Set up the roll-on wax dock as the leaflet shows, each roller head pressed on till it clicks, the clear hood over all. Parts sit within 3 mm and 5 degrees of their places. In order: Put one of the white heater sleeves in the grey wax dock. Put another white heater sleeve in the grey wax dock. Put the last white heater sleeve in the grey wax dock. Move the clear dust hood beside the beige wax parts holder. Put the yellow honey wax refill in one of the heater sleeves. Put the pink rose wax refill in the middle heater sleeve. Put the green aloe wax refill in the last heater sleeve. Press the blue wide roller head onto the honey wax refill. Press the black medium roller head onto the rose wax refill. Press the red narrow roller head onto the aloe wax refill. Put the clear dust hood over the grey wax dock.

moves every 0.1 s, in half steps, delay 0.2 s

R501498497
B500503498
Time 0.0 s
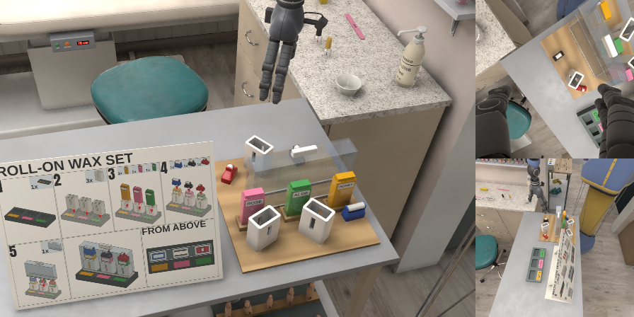C544 R533678506501600499469499405152t500408677i515590678m485590678e604551575

B501510493
B502520485
B503531478
B504540472
B506548466
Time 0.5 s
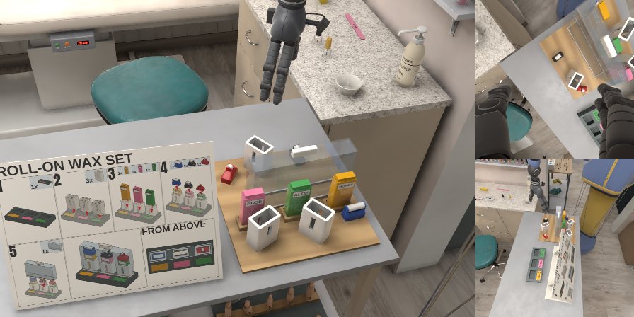C544 R534678503500600499464499407152t500408677i515590678m485590678e607551569

B507555460
B508559457
B508564454
B508566453
B508567452
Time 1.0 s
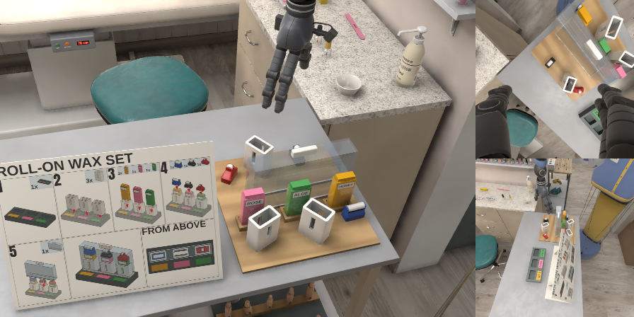C544 R538678495500600499451499413152t500408677i515590678m485590678e621551549

B508565453
B508563454
B508559458
B507553462
R501498499 B505546467
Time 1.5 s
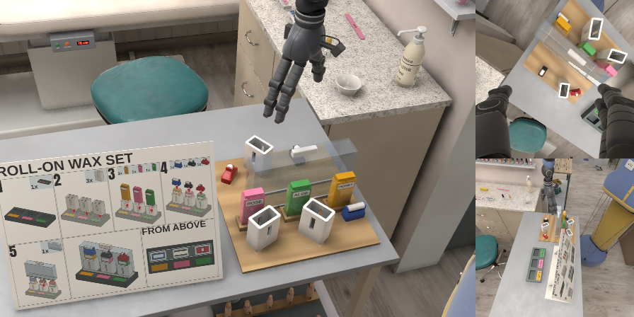C544 R541678484500600499437499423152t500408677i515590678m485590678e632551523

B504537473
B503528480
B502518487
B501508494
hold
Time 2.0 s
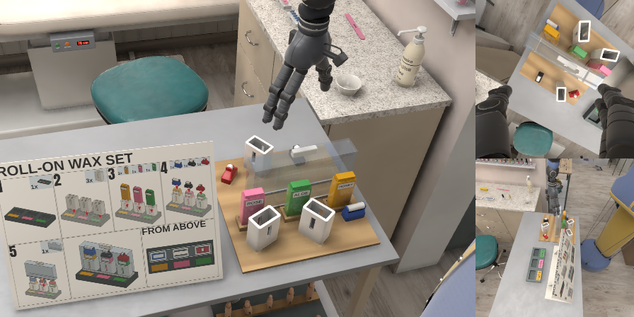C544 R542678478500600499430499429152t500408677i515590678m485590678e637551509

hold
hold
hold
R498498490t500503500i500497500m500497500
R502500489t500512500i500489500m500489500
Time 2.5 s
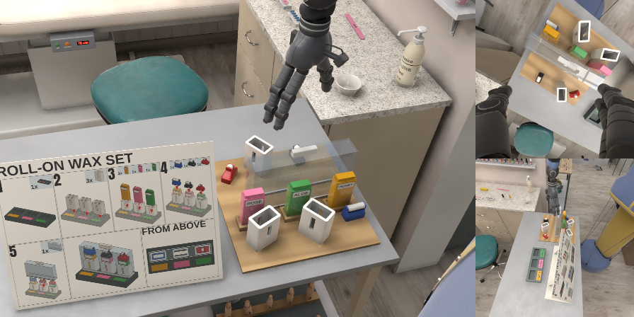C544 R542678478500600499430499429152t500408677i515590678m485590678e636551509

R503504487i500488500m500488500
R505504486t500510499i500489499m500489499
R506504484500498500500t500508499i500490499m500490499
R506504481t500507500i500489500m500489500
R504506477t500506500i500488500m500488500
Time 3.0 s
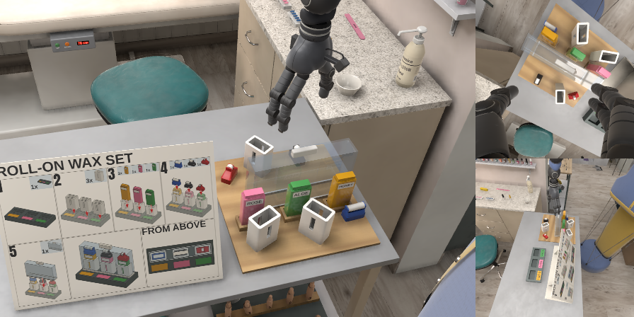C544 R543680475500600499430499428127t500424676i515573678m485573678e636552509

R505508476500498500500t500506500i500488500m500488500
R507510474t500507500i500488500m500488500
R505512473500498500500t500508500i500488500m500488500
R508512470t500508500i500488500m500488500
R508512470499498502500t500509500i500488500m500488500
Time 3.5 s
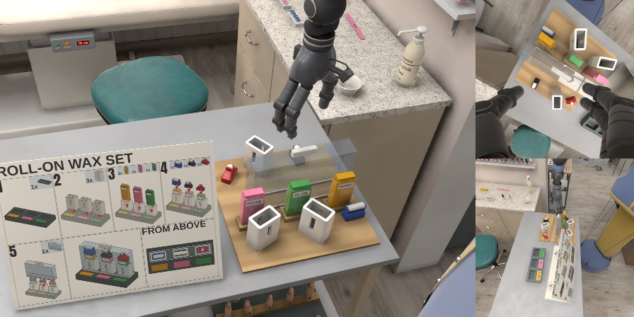C544 R544683470500600499431499427102t500433677i515557678m485557678e634554509

R508512467t500509500i500488500m500488500e499508502
R508512467500498500500t500510500i500488500m500488500
R506512468500496500500t500510500i500488500m500488500
R509512468t500510500i500495500m500495500
R509512468t500512500i500495500m500495500
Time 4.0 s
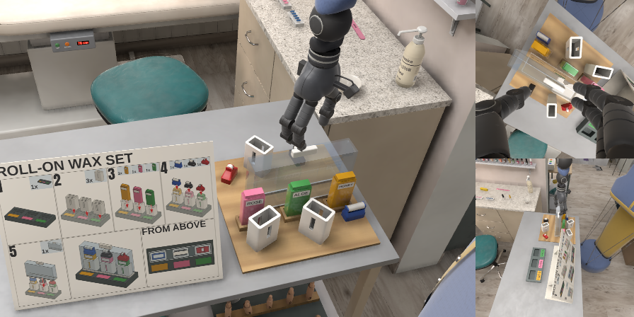C544 R546687462500600499433499426071t500447677i515540678m485540678e632555510

R509514468500498500500t500512500
R509514468t500503500i500499500m500499500
R506512468499498502500t500510498i500490498m500490498
R508512467499498502500t500504500i500499500m500499500
R509512468500498500500t500510498i500493499m500493499e493508502
